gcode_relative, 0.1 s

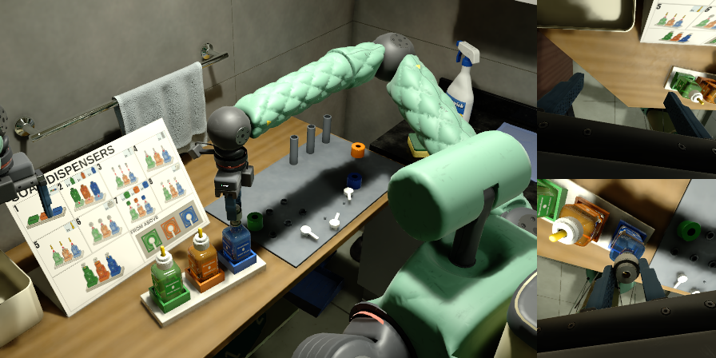R 535 136 999, -1 0 -100, 67 -74 0, 33. L 598 557 1137, 0 0 -100, 0 -100 0, 110. Camera -268 643 1776, 64 -48 -59, -60 -80 -1

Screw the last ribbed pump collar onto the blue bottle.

T1 G91 G1 X-0.4 Y-0.4 Z-5.9 A0.0 B0.0 C0.0 S27.3
